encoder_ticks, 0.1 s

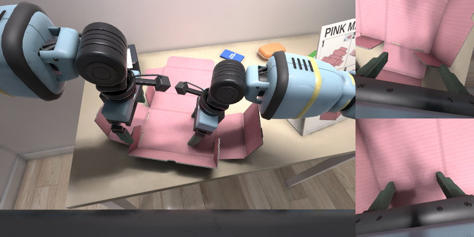R joints 107 31 -92 107 79 -69 -4, 466 -50 817, 4 27 -96, 99 -15 0, 89. L joints 123 34 -96 118 85 -84 -15, 446 111 901, 12 -1 -99, -98 15 -12, 110. Torso joints 384. Base. Head 0 56. Camera 191 0 1275, 56 0 -83, 0 -100 0
3260,2397,996,3265,2944,1260,1999,89,3444,2437,955,3389,3012,1097,1882,110,384,0,0,2048,2047,2684

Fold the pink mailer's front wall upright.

3246,2392,984,3254,2934,1270,1990,90,3432,2456,947,3486,2960,1100,1964,110,383,0,0,2048,2049,2685
